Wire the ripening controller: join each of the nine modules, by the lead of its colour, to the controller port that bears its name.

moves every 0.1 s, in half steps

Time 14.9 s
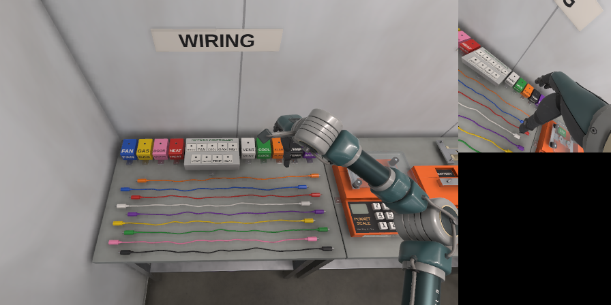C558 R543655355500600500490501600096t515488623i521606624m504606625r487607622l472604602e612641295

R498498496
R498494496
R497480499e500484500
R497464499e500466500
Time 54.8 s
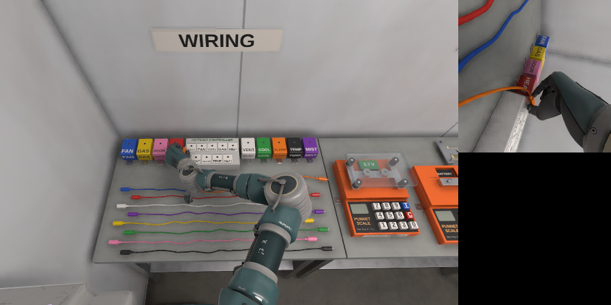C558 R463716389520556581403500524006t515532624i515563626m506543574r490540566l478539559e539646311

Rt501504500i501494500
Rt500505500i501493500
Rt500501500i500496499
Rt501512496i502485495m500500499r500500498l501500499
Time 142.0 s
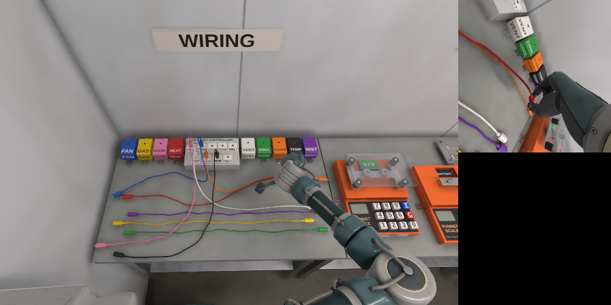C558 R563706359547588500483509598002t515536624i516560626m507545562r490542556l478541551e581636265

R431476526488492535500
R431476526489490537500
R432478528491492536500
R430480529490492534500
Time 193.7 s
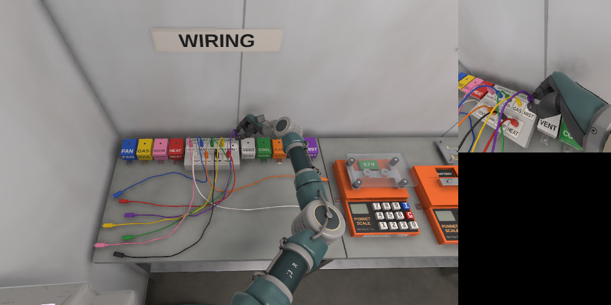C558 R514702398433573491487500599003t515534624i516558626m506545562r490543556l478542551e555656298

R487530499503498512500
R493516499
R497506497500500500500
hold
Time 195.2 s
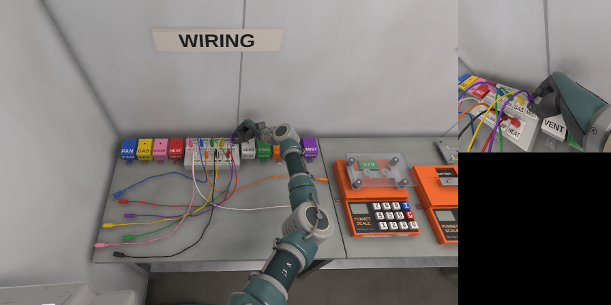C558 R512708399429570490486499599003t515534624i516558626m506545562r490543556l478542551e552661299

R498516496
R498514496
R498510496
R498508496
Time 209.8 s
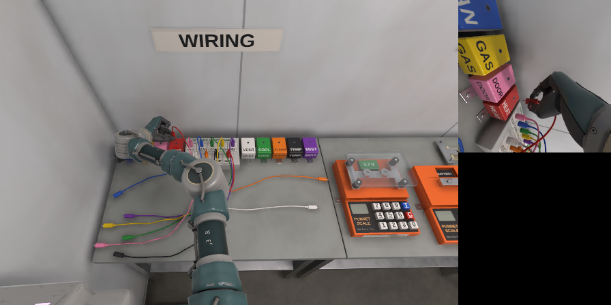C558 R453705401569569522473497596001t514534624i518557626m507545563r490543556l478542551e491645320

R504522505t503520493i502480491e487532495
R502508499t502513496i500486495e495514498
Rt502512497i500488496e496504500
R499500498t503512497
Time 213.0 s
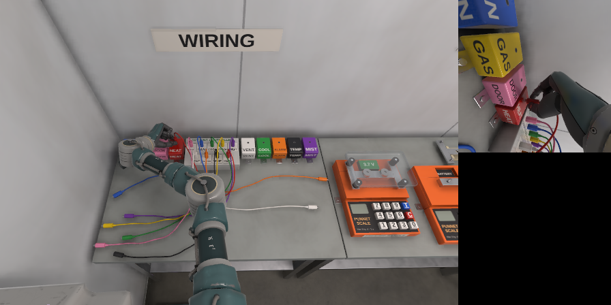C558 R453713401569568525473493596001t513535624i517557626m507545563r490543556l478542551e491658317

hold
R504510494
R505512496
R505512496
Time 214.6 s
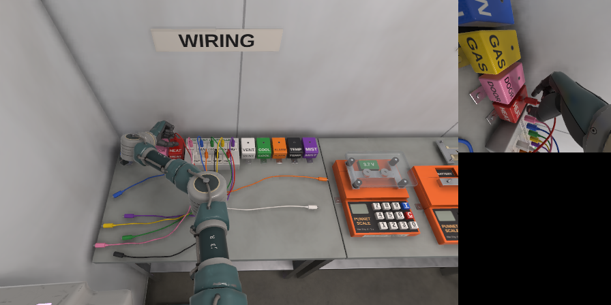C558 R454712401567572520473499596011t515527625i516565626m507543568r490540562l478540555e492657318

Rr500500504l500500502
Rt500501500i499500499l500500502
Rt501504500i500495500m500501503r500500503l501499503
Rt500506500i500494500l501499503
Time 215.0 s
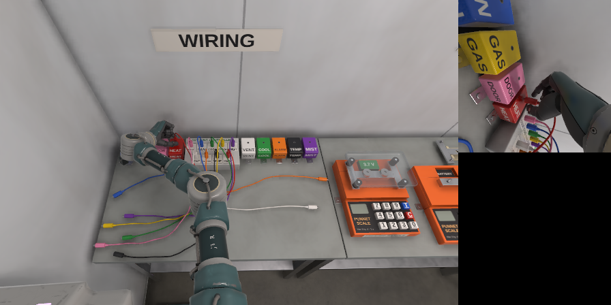C558 R454712401567572520473499596008t515530625i515563626m506543573r490540565l479539559e492657318

R500500496i500494500
Ri501493500
R501500497i500497499
Rt502514495i503485494m500500498r500500498l500500499
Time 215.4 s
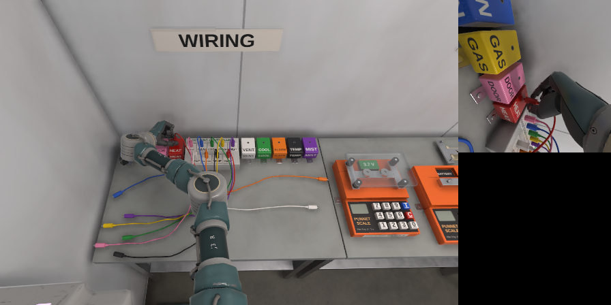C558 R454712401567572520473499596004t515532625i516559627m506544574r490540566l479539559e492657318

Rt503526490i505475488m500500497r500500497l500500497
Rt504534484i506468483m500500497r500500497l501500497
Rm500500497r500500497
Rm500500497r500500497l501501498
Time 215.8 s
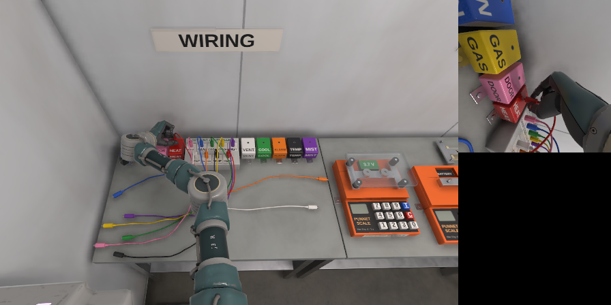C558 R454712401567572520473499596001t515535624i516558625m506544570r490540562l479539556e492657318

Ri506468483m500500497r500500497l501501498
Rm500500497r500500497l500500498
Rm500500497r500501497l500500498
hold
R501500497m500500497r500501497l500501498
hold
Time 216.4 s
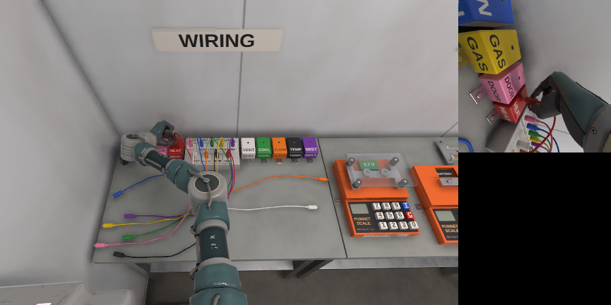C558 R454712401567572520473499596001t515535624i516558625m506544565r490541557l479540552e492657318

hold
Rm500501498r500501499l500501499
hold
R498500496501500497500
R497500497501500491500
R496504495503500490500
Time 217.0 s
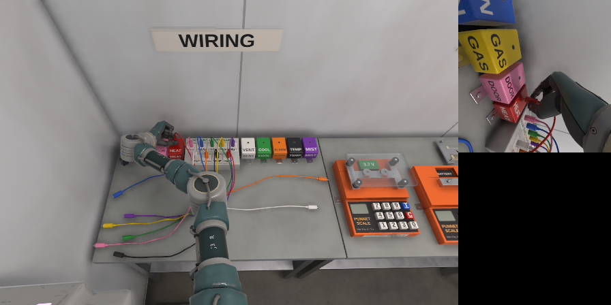C558 R454712401569570520473499596002t515535624i516558625m506545563r490542556l478541551e491657318

R497506493507500497500
R501508491510500503500
R503512492510500503500
R503516492510500503500t506531486r499501499
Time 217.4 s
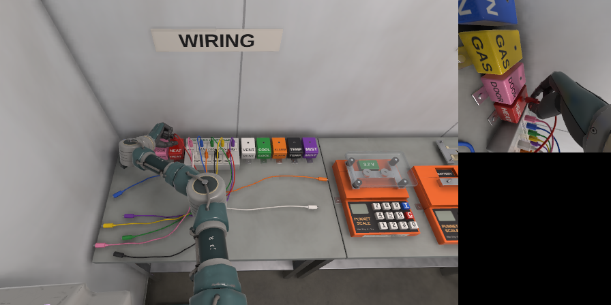C558 R454712400569568525473493596001t514535624i516558626m506545563r490542556l478541551e492658317

R501518493508500503500
R503522492508500503500
R503524492510500503500
R503524492508500503500
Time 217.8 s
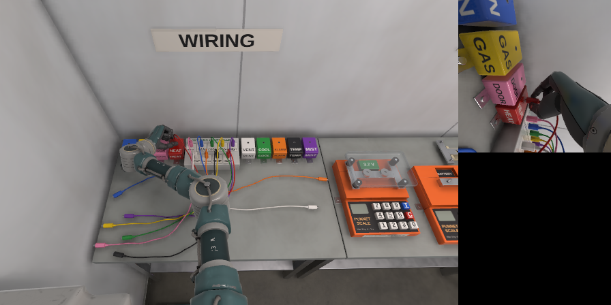C558 R454713400568567531473484595001t512536623i516559626m506545563r489543556l478541551e493660317

Rt507531485
R506520493
hold
hold
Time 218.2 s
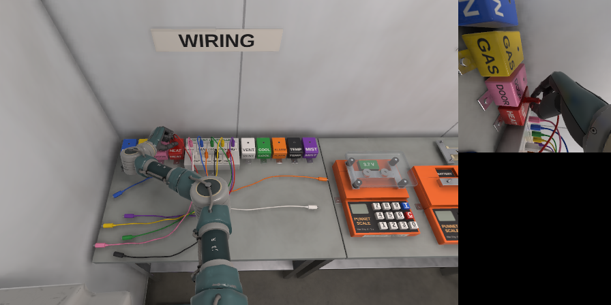C558 R453714400567567532473482595000t510538623i516560626m506545563r489543556l478541551e494661317

R506516493501500502500t509528487
hold
R505512496491502499500
R504506498483502496500
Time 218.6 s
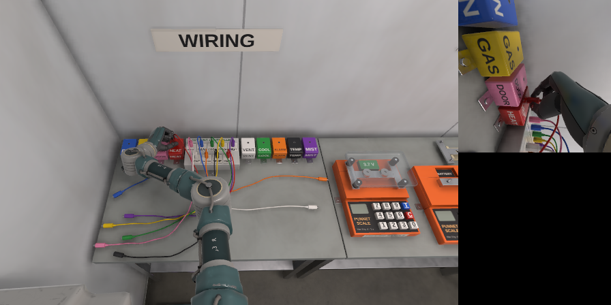C558 R453714400567567532473482595000t510538623i516560626m506545563r489543556l478541551e494661317

R502500504481500495500
R502496506482500494500
R502496506488500496500
hold
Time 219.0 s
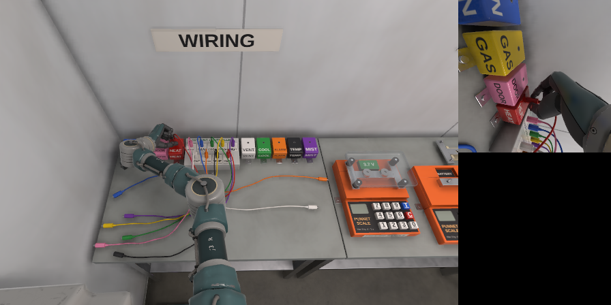C558 R453714401569568524472494596001t512535624i516558626m506545563r489543556l478541551e491659317

Rt506532485
hold
Rt504525490i504475489
Rt501509497i501491497
Rt500499500i500501500
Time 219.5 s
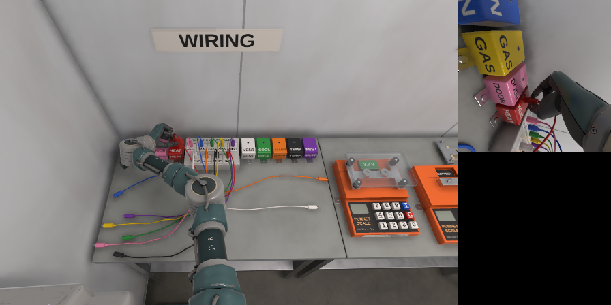C558 R453714401569568524472495596002t512534624i517558626m506545563r489543556l478541551e491659317

Rt500499500
Rt501499500i500502500
Rt500499500i499502500
Rt501495500i499506500m500500502r500499501l500499501
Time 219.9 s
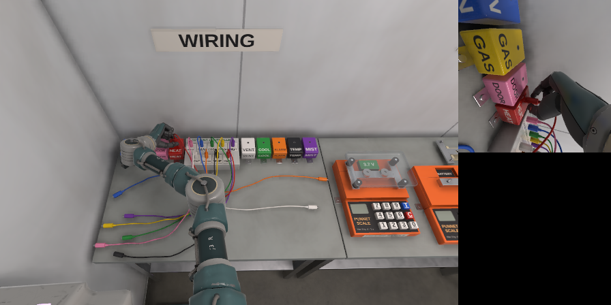C558 R454714401569568524473495596006t513532624i516560626m506545563r489543556l478541551e491659317

Rt501494500i499506500r500499502l501498503
Rt502496500m500499507r500498506l501498505
Rm500497506r500499504
Rm500499506
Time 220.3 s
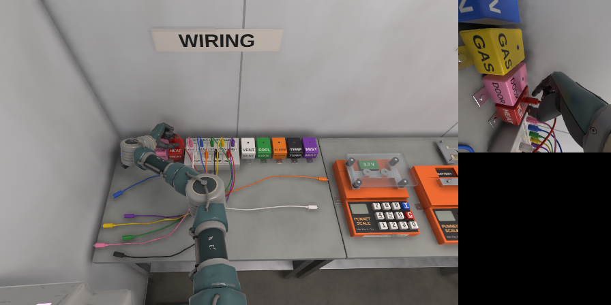C558 R454714401569568524472495596013t514527624i515567626m506543569r490541561l479539555e491659317

Rt501501500m500500505r500500502l500500502
hold
Rr500500502l500500502
R497496497r500500502
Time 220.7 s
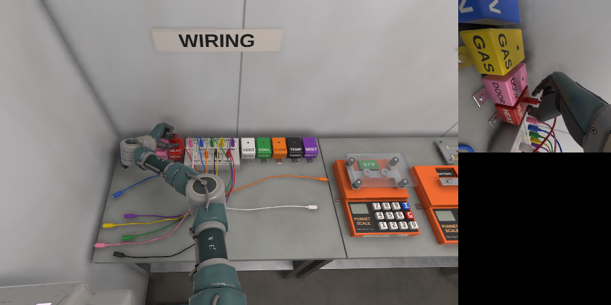C558 R454714401569568524472495596012t515528624i515567626m507543574r490541563l478539557e491659317

R484484492r500500502l501500502
R468468485501500502500r500500502
R457450479499502509500
R456438473496504517500r500499501e499470507
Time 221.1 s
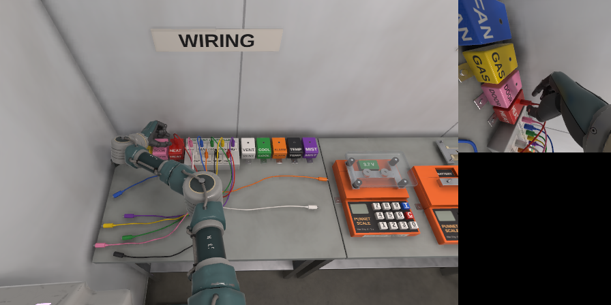C558 R447706398566571523474494596012t515528624i515567626m507543574r490541565l479539559e489657317

R461436462494504528500e520470511
R470446452493504535500
R476454441492504538500
R476462432491504536500
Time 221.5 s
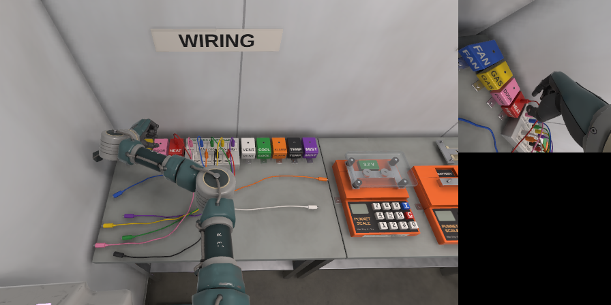C558 R440696388547587518478492597012t515528624i515567626m507543574r490540566l479539559e496653319

R477470423493506535500
R475476417494506537500
R475482413492506538500e536524492
R474488411491504536500e532530489
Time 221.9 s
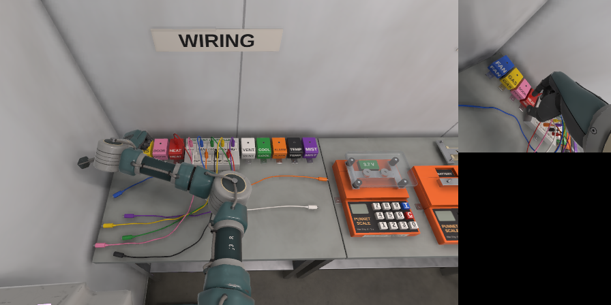C558 R434691370523597512484492598012t515528624i515567626m507543574r490540566l479539559e505657318

R475494407491504536500e527536487
R474500405493506535500
R474504405493506535500
R473508403492504533500
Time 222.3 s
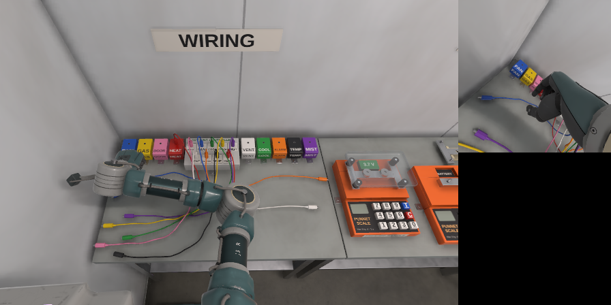C558 R427691350497600507489493599012t515528624i515567626m507543574r490540566l479539559e511666314

R472514401492504533500
R471518402492504533500e511554469
R471524404492504533500e511556463
R472528406492504533500e511560459
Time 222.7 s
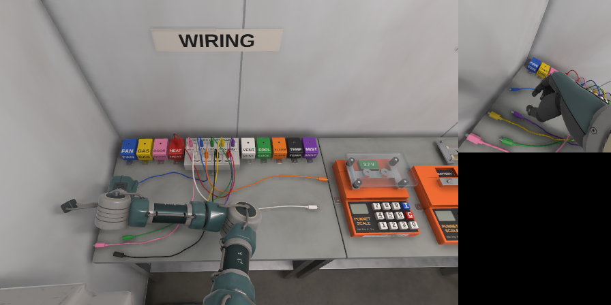C558 R421694332475597503493495600012t515528624i515567626m507543574r490540566l479539559e513678308

R472536406492504533500e510566451
R471542408492504533500e510568444
R469550413494504533500e511566437
R470556422494504528500e513560436
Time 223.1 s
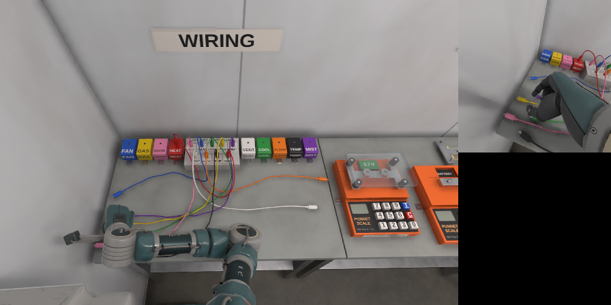C558 R414704311450587499497499600012t515528624i515567626m507543574r490540566l479539559e515692296

R472556438497502519500e504546446
R473554455e494532464
R476544473
R483532485
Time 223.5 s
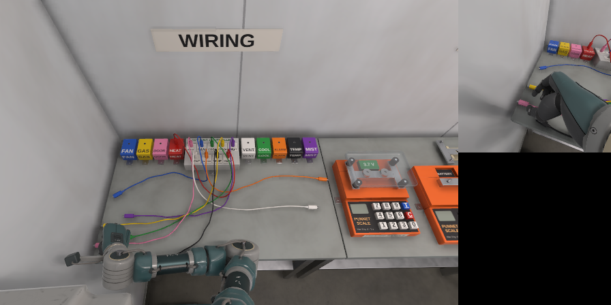C558 R409714303445584499498500600012t515528624i515567626m507543574r490540566l479539559e514699287

R491518495
hold
hold
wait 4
R498500501
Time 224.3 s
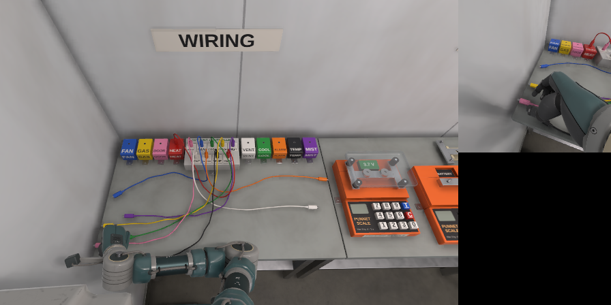C558 R408716303445584498498500600012t515528624i515567626m507543574r490540566l479539559e514700287

hold
hold
hold
R486516502
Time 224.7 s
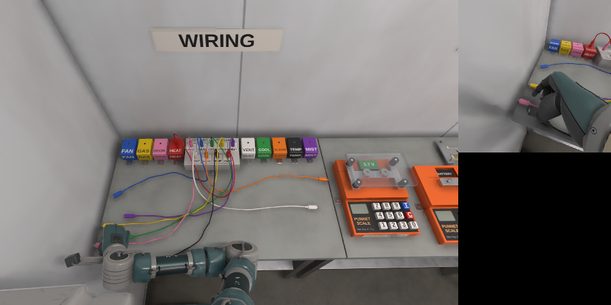C558 R408716303445584498498500600012t515528624i515567626m507543574r490540566l479539559e514700287

R474532506
R470542506
R476542504501502497500e484506493
R482538499e490504496
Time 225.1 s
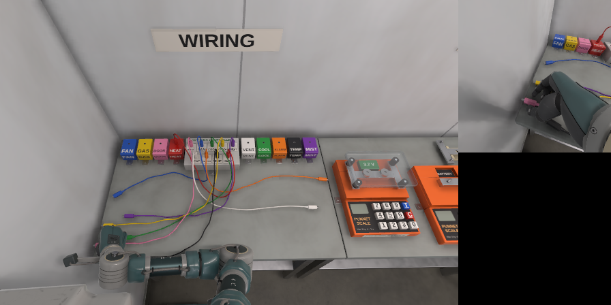C558 R403724304446584499498500600012t515528624i515567626m507543574r490540566l479539559e510702285

R490528497
R496516500
R499510498
hold
Rt498499501
Rt499501501i500497500
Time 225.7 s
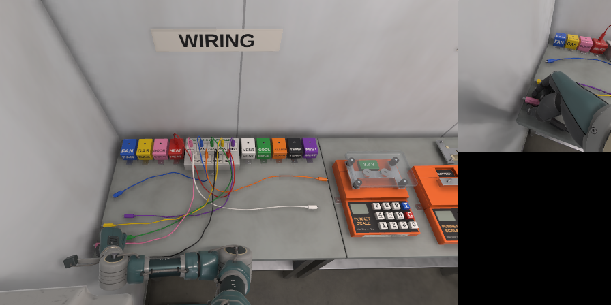C558 R402726305446584499498500600012t516528624i516566626m506543574r490540566l479539559e509702285

R499506498t499504500i500495500
R497502499t499505500i500494500
R497502499500500500500t498506500i500494500
Ri500493500
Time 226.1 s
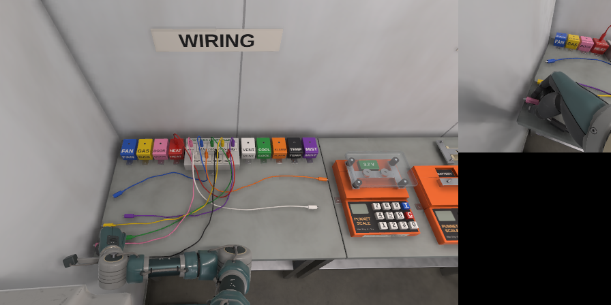C558 R402726305446584499498500600005t516532625i516561626m506543574r490540566l479539559e509702285

Rt499505500i501493500
Rt499506498i501494498
Rt500514495i502486494m500500498r500501498l500500498
Rt501522491i504479490m500500497r500500497
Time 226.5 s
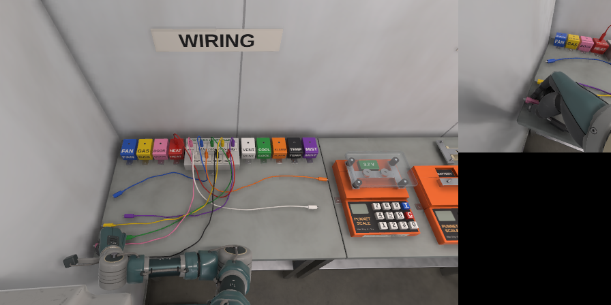C558 R402726304446584499498500600002t516533625i516557626m507543573r490540565l479539558e509702285

Rt501524490i504478490m500500497r500500497l501500497
Rm500500497r500500497
Rt502523491i499478490m500500497r500500497l501501497
Rm500500497r500500497
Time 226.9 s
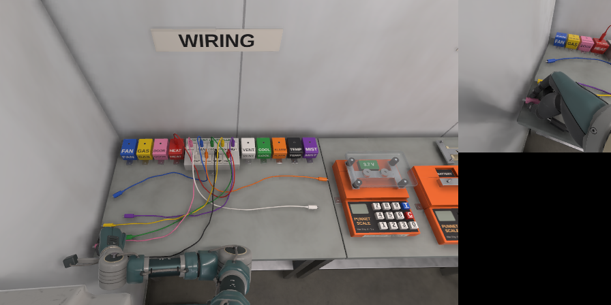C558 R402726304446584499498500600001t515534624i519557626m507543569r490540561l479540555e509702284

Rt503523491m500500497r500500497l500500498
R501500497t504523491m500500497r500501497l500500498
R501496497
R499488498t504520493i500481492m500500497r500501498l500501498
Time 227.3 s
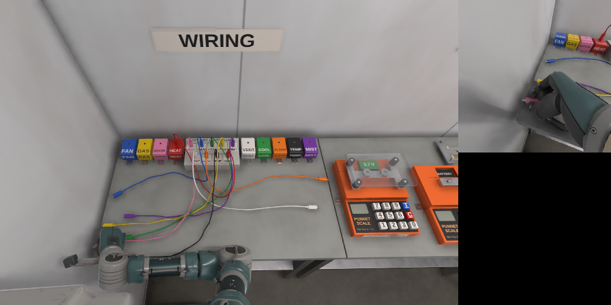C558 R402726304446584499498500600001t515534624i519557626m507544565r490541558l479540553e509702284

R500482500t504513496i499487495r500501498
R501478502t504511497i498490496m500501498
R501472508501500497500r500501499l500501499
R505456524504498490500m500501499r499502499e488474535
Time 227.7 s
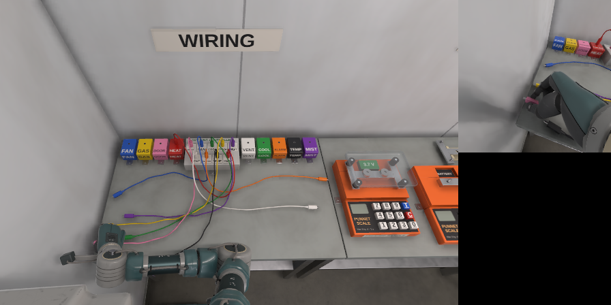C558 R403720306447585499498500600003t518533625i516558625m507544563r490542556l478541551e509701286

R513444542507496480500i501490497e483458554
R517446558509494470500t501513496i502489496e482450561
R519458563512492465500t501512497i502490497e481446560
R522466569512492465500t500511497e486444555
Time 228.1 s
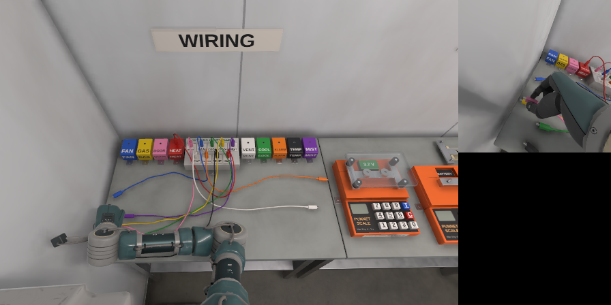C558 R407711319466594504493493600003t518534625i516558626m507545562r490543556l478542551e505692298

R523470573512492465500
R526472578513492464500
R526476580513492464500
R526480580512492467500e498444538
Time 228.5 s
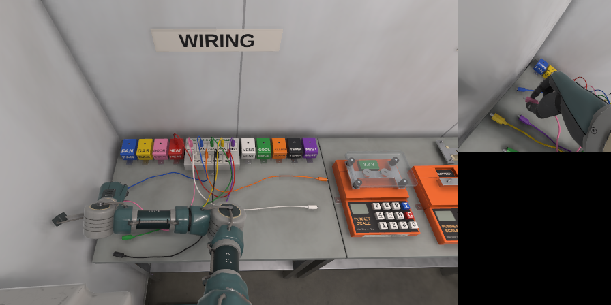C558 R414706336491599511484488598003t518534625i516558626m507545562r490543556l478542551e504680307

R526482580512494467500t500512496i501487496e497444534
R527484582514494466500t500511496i501489496e495446530
R526486580513492464500t500512496i502488496
R526486580512492465500t500511497i502489496
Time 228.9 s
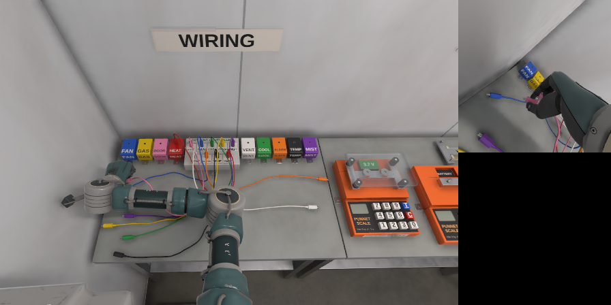C558 R421702354515597520476484596003t518534624i516558626m507545562r490543556l478542551e503669314

R526488580512492467500t500512497i502488496
R526490580512492467500t499515495i502486494
R526492580514492466500t500517494i503484494e486460514
R525494576514492466500t500519493i503482493e479464513
